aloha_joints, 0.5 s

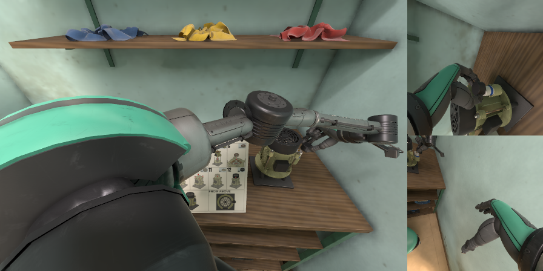R joints 114 105 -59 127 -72 100 -161, 259 -376 481, 0 0 -100, 99 14 0, 96, tips 15 -12 123, 21 106 124, 4 106 125, -13 107 122, -28 104 102. L joints 86 7 -98 42 49 -93 62, 625 203 184, -29 41 -87, -81 -58 0, 28, tips 15 -24 124, 24 -69 126, 6 -67 125, -10 -43 56, -22 -41 51. Torso joints 415. Base. Head 57 39. Camera 50 72 586, 42 65 -63, 84 -55 -1
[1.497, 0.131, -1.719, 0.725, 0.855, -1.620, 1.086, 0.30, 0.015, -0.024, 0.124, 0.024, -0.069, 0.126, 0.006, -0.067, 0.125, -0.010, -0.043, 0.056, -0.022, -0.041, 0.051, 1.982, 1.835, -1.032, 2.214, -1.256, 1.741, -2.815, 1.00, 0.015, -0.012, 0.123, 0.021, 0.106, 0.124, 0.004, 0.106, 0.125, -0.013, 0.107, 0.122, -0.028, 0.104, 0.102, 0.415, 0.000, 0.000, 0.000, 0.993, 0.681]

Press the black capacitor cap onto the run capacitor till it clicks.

[1.501, 0.214, -1.713, 0.861, 0.846, -1.630, 1.150, 0.14, 0.018, -0.047, 0.117, 0.022, -0.055, 0.122, 0.006, -0.059, 0.122, -0.011, -0.043, 0.056, -0.021, -0.041, 0.052, 1.982, 1.835, -1.032, 2.214, -1.256, 1.741, -2.815, 1.00, 0.015, -0.012, 0.123, 0.021, 0.106, 0.124, 0.004, 0.106, 0.125, -0.013, 0.107, 0.122, -0.028, 0.104, 0.102, 0.415, 0.000, 0.000, 0.000, 0.992, 0.681]
